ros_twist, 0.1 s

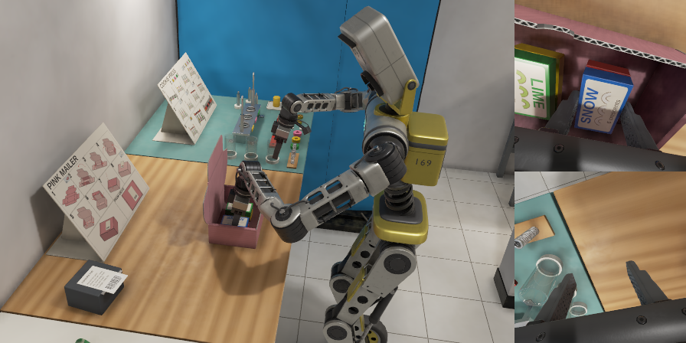R 416 -265 120, 21 0 -98, 0 100 0, 70. L 484 113 46, 21 1 -98, -7 100 0, 55. Base. Camera 155 1467 1099, 16 -84 -52, -98 -21 3

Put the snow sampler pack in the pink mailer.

right_twist: {linear: {x: 0.000, y: 0.000, z: 0.000}, angular: {x: 0.00, y: 0.00, z: 0.00}}
right_gripper: {position: 0.070}
left_twist: {linear: {x: -0.002, y: 0.003, z: -0.004}, angular: {x: 0.00, y: 0.00, z: 0.00}}
left_gripper: {position: 0.053}
cmd_vel: {linear: {x: 0.000, y: 0.000}, angular: {z: 0.00}}
